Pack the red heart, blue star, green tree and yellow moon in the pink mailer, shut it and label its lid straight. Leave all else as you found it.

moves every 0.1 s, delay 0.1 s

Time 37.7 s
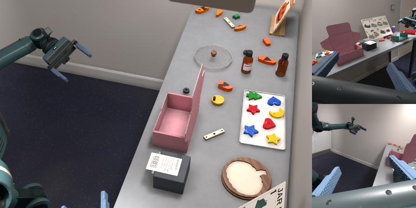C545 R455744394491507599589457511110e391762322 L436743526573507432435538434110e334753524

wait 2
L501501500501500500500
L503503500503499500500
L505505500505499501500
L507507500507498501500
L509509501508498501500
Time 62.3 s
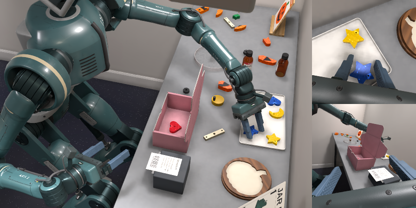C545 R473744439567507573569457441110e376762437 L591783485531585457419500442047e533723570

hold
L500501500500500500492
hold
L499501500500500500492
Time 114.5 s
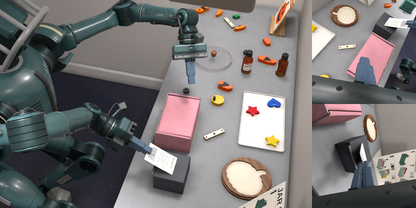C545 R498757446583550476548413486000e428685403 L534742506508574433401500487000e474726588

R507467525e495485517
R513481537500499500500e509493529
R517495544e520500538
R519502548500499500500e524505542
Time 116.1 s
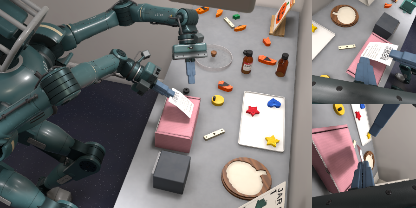C545 R517746495584550478548413488000e442688444 L534742506509574433401500487000e474726588

hold
R500499499
hold
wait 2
R500506500500499500500 L499505496
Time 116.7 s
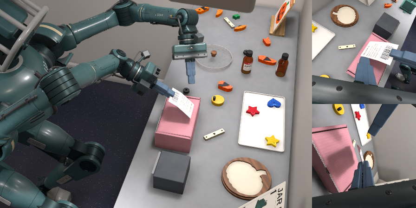C545 R517746495584550478548413488000e441688444 L534742506509574433401500487000e474726588

R501512499 L498510491
R501518498 L497516487500499500500
R501520499500499500500 L497519484
R500518500 L496521482500499500500
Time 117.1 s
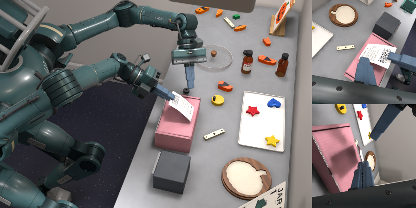C545 R517749494584550479548413488000e443690444 L534745503509574433401500487000e475727587

R498514500e506509499 L496521482e503503496
R496512501e506510497 L496521483500499500500
R496510501e506509497 L497520484
R496510501 L498517488
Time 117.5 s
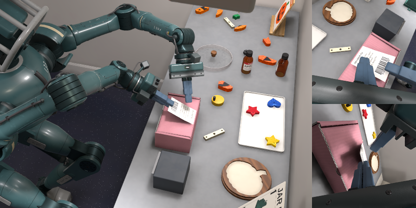C545 R516757494584550480549413488000e445694444 L532755495510574434401500485000e476729585

R496510500 L499513494
R496510501 L499511498
R497508501 L500510499
R498505501 L500510500
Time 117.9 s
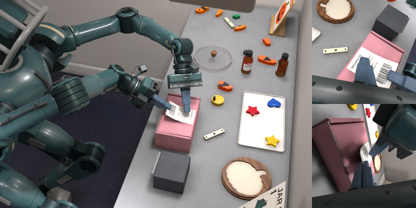C545 R515761495584550480548413488000e447696444 L531762491510574434401500485000e477732584

L500509500
L500505501
hold
hold
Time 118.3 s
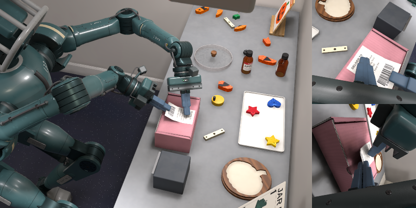C545 R514763495584550480548413489000e447697445 L531765491510574433401500485000e477733584

hold
R500500500500500500513
hold
hold
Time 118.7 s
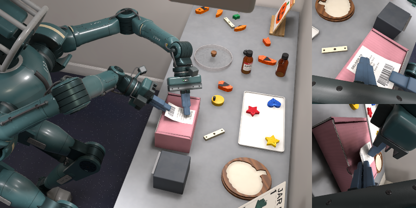C545 R514763495584550479548413489002e447697445 L531765491510574433401500485000e477733585

hold
R499500500
R495499501
R491499502
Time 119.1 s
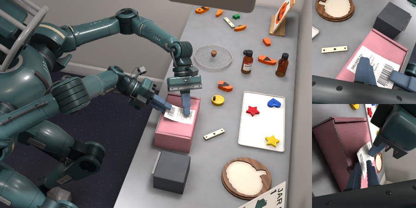C545 R514763495584550480548413489013e447697445 L531765491510574433401500485000e477733585

R486498503
R481497503
R479494500
R478490496 L500502500
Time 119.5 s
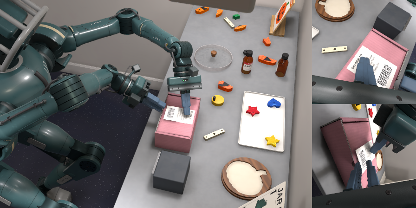C545 R508761496584550480548413489013e446695445 L531765491510574433401500485000e477733585

R475483490 L499497501
R472478484501500501537 L496491501
R472477483 L489485503
R475480485 L483486506
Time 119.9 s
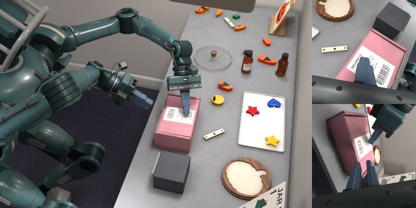C545 R497754492584550480549413488015e441688439 L530763492510574434401500485000e476732585

R482486490 L478491508
R489492493 L476496508
R495497497 L482503505
R499499499 L490509502
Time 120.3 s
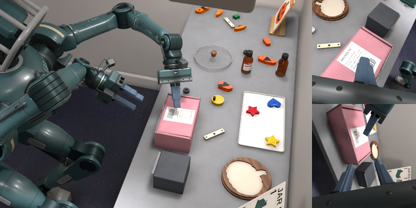C545 R488748487584550480549414488050e437682433 L521759495510574434401500485000e472731591

L496513499
L499513498
L500512498
L500510499
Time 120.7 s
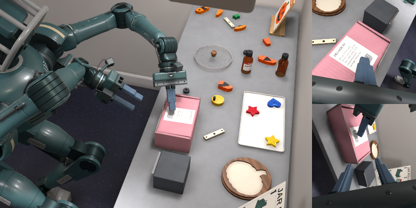C545 R488747487584550480549414488050e437682433 L519763495510574434401500485000e471733593

L500506499
hold
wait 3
R500501501
hold
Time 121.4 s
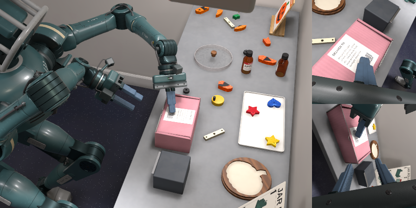C545 R488747487584550480549414488050e437682433 L519765494510574433401500485000e471733593

hold
hold
L500498499
L500490501501500501540
L500475508500500500540
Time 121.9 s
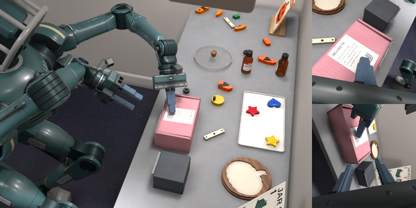C545 R488748487584550480549414488050e437682433 L519765494510574434401500485000e471733593

L500465518500500500540
L501461528500499500540
L500461534500500500540
L500463534500500500534e487488514
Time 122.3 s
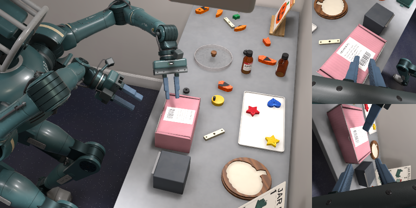C545 R488748487584550480549414488050e437682433 L519751502510574434401500484026e469729596

L500468530e489489511
L500477522e493491506
L500486513e496495503
Re497497502 L501494506e499499501
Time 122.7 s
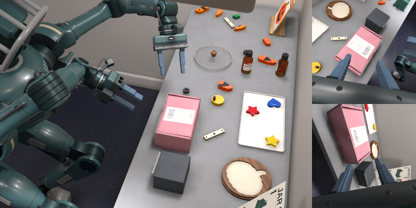C545 R488748487584550480549414488050e437682433 L519737515510574434401500484060e464725601

L500498502
L500500500
hold
hold
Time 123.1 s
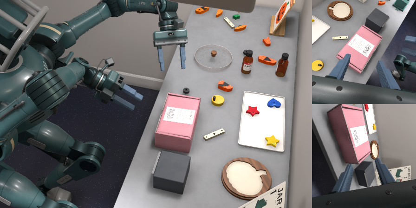C545 R488748487584550480549414488050e436681434 L519736516510574434401500484060e464724601

hold
hold
hold
hold
